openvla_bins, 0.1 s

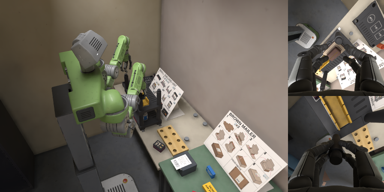R -29 9 1527, 2 79 62, 99 6 -11, 10, tips 19 -13 146, 18 14 146, -18 16 146, -18 -16 146. L -151 -230 1699, 2 79 62, 42 -57 71, 40, tips 19 28 147, 18 -28 146, -18 -28 147, -18 28 147. Base. Camera 2022, -3 -78 -62

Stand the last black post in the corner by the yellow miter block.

128 129 129 128 128 128 0 128 128 128 128 128 128 128 128 128 128 128 128 128 128 128 128 128 128 83 128 128 128 128 128 128 128 128 128 128 128 128 128 128 128
